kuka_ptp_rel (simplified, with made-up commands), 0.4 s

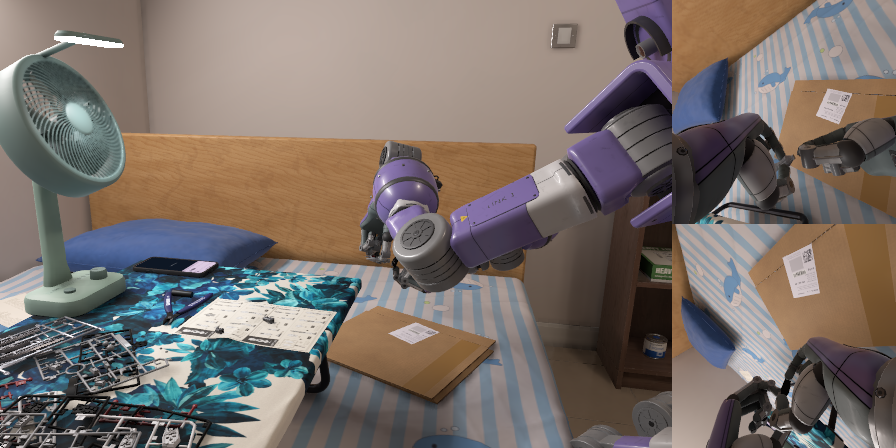R joints 117 -1 -117 89 -8 -50 -84, 574 234 226, 63 73 25, 29 7 -95, 15, tips 17 26 107, 17 67 108, 6 44 68, -10 41 60. L joints 86 37 -33 95 40 -104 6, 582 267 220, -30 32 -90, -89 24 39, 1, tips 18 -34 106, 19 -56 108, 7 -44 67, -10 -42 60. Torso joints 189. Camera -267 903 563, 82 -51 -24, -53 -85 1

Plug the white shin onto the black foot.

R: GRIP(10.6)
L: PTP_REL {A1 0.29, A2 -0.29, A3 -1.01, A4 0.21, A5 -0.87, A6 -0.67, A7 -0.13}
L: GRIP(0.0)
